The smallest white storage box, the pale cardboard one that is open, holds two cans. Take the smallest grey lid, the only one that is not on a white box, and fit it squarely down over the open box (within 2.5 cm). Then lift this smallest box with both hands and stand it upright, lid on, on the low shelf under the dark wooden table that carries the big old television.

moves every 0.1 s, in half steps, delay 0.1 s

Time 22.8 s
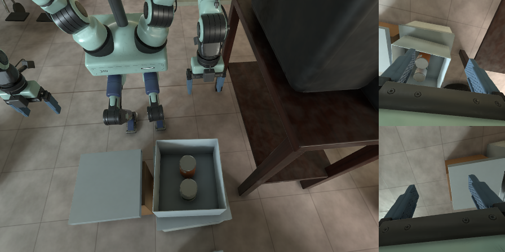C559 R373647349500600500599500512094e361543408 L515634367500600500599500512094e502541432

hold
R499502498 L496504498
R500506497497500500500 L486508495498498501494
R500512493493498498500 L472520489497496502500
R499520488490498497497 L452530483494494502493
R497528482486498495500 L434546475492490503500
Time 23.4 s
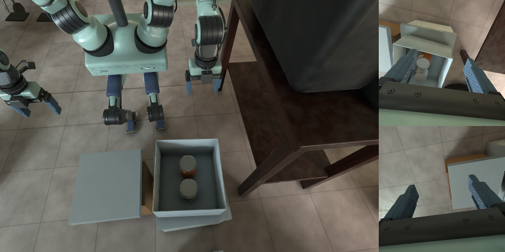C559 R373649349501600497599499513093e361543408 L512637365499600498599501514081e502542431

R496536475482498493497 L413558468491486504492
R497542472480496493500 L400568463489484506500
R496546471478496491500 L390574460488484507493
R497548470478496491500 L386576458488484507500
R496548468478496491496 L386578458488484507492
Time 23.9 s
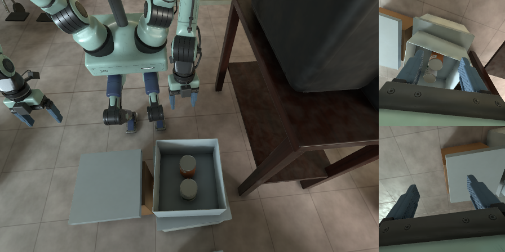C559 R372657343507598484599496515090e362545404 L492650358496600491597506524066e502545421

R497548470477496492500 L385576457488484507500
R497546470477496492500 L384576459486482508493
R496546471477496492500 L383576458486482508500
R494546469477496492497 L384576459486482508492
R494548469477496492500 L385576457488482507500
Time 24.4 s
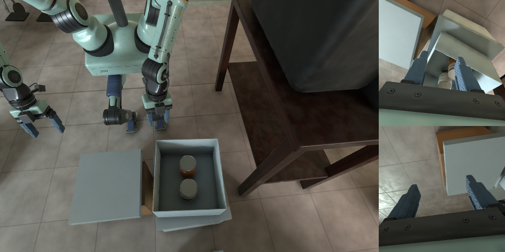C559 R372667337513594469598493519083e360550397 L468666349494598481593513535043e495553404

R494548469476496491500 L386576458488482507492
R496546471476496491500 L386576458488482507500
R494546469476496491497 L386576458486482505493
R496544468476496491500 L388576457485484506500
R496544468477496490500 L390576457485484506495
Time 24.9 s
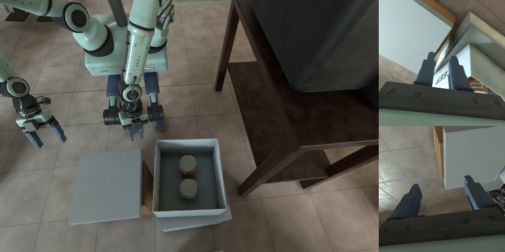C559 R371677330519587454597491524080e346562393 L445683340492596472587520544028e470562389

R496544468478498491500 L405574464485486506500
R496546471478498491500 L425566467482490503500
R497550472480498490500 L454558472478496501500
R496556471480498490500e430598500 L485548474472504499500
R496560471482498489500 L517542480465510496500
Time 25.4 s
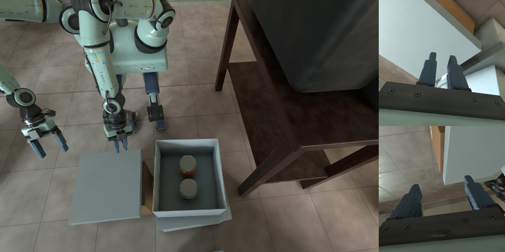C559 R370687324526578443595488527080e332578391 L430697334492591460584528546023e428578393

R496564471483498490500 L546536485461516494497
R496566471484498489500 L564532489457520492500e397646553
R496568471484498489500 L575530493456522491500
R496568471484498489500 L576530495456524491500
R497566472484496489500 L576528498456524491500
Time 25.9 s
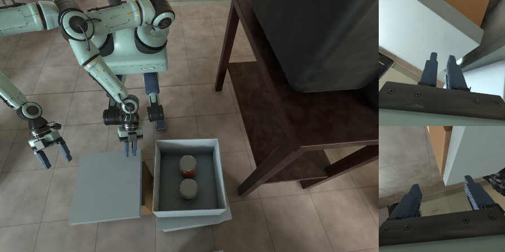C559 R369701318533568435594484531080e321602393 L442705332489577438591534526020e407607402

R496562475486498491500 L570528500460522493500e507618492
R496554478488498491500 L560524503465518494500e523588480
R497542482490500493500 L547518502474512495500e531554472
R496530488 L534514502480508497500e528534474
R498518494496500498500 L521510502488506497500e520518480
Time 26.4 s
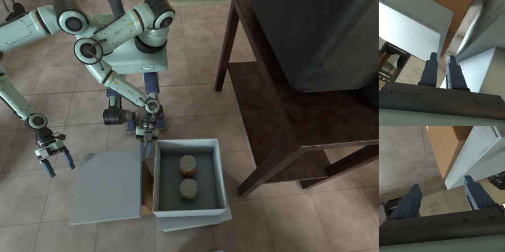C559 R369711313538560430592481533080e317623398 L454709332484562423594533506020e411624399

hold
hold
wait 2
R501508502 L498508501
R502516503 L498516501e512500489
R503530508 L496530501e518500481
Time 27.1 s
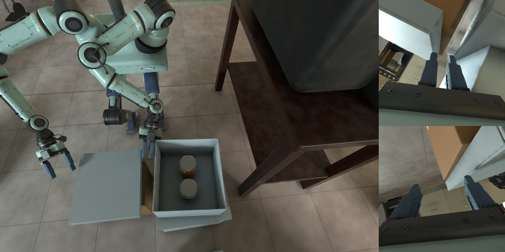C559 R368713313538560429592481533080e317625399 L455710333483560422595532504020e412626397

R504540509 L493538500
R507540512 L490538500
R511532512 L484532499e513508490
R517520510 L482520496e512496489
R522510509 L476512495e509484488
